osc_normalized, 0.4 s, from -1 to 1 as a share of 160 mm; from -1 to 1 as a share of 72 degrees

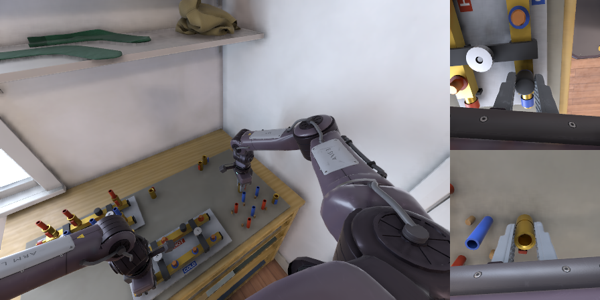R 523 -419 47, -1 0 -100, 95 -30 -1, 24. L 391 46 72, 0 0 -100, -98 18 -1, 23. Base. Camera 124 -50 764, 61 -43 -67, -57 -82 0

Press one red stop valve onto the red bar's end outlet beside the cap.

[0.000, 0.000, 0.000, 0.000, 0.000, 0.000, 1.00, 0.000, 0.000, 0.000, -0.002, 0.003, -0.001, 0.33, 0.000, 0.000, 0.000]
